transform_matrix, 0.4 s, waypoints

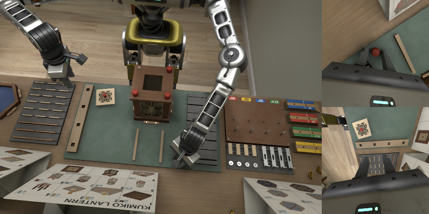R 407 -264 1083, 0 0 -100, 99 16 0, 38. L 612 154 851, 18 -18 -97, -71 -70 0, 35. Base. Camera 822 78 1746, -45 -1 -89, -8 100 3
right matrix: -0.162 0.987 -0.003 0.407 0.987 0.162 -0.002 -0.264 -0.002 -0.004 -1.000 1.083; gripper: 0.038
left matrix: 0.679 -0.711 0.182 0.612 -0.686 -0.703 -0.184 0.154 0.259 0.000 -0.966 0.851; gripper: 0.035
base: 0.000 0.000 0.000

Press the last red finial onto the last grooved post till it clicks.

right matrix: -0.162 0.987 -0.004 0.407 0.987 0.162 -0.002 -0.264 -0.001 -0.004 -1.000 1.083
left matrix: 0.679 -0.711 0.183 0.612 -0.686 -0.704 -0.184 0.153 0.260 -0.001 -0.966 0.867; gripper: 0.000
